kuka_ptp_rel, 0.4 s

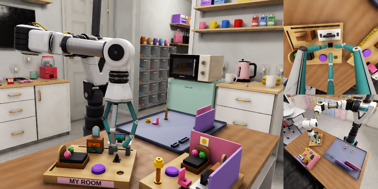R joints 100 56 -98 88 92 -85 29, 653 -403 79, 0 0 -100, 100 6 0, 29, tips 0 -21 200, 18 11 200, -18 10 199. Torso joints 267. Base. Camera 1124 -841 374, -64 74 -20, 75 66 3

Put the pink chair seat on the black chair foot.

PTP_REL {A1 2.71, A2 -0.53, A3 1.88, A4 10.86, A5 1.51, A6 -3.11, A7 8.38}
GRIP(29.3)
